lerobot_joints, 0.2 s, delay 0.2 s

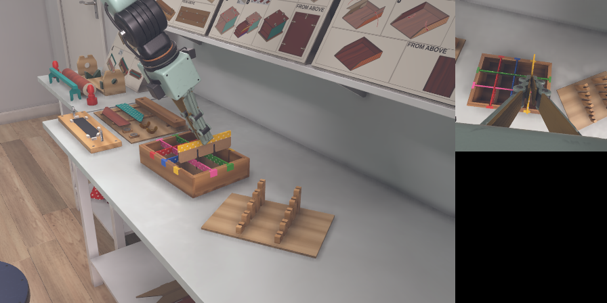R joints 47 36 108 49 28 -95, 680 -525 127, 45 4 -89, 9 -100 0, 3. Torso joints 12. Camera 122 -1495 584, 50 76 -41, 84 -55 -1
{"j1.pos": 47.3, "j2.pos": 35.9, "j3.pos": 107.5, "j4.pos": 49.3, "j5.pos": 28.3, "j6.pos": -94.7, "grip.pos": 2, "t1.pos": 12.4}

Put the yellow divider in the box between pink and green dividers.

{"j1.pos": 47.4, "j2.pos": 36.1, "j3.pos": 107.8, "j4.pos": 49.8, "j5.pos": 28.1, "j6.pos": -95.7, "grip.pos": 0, "t1.pos": 12.4}
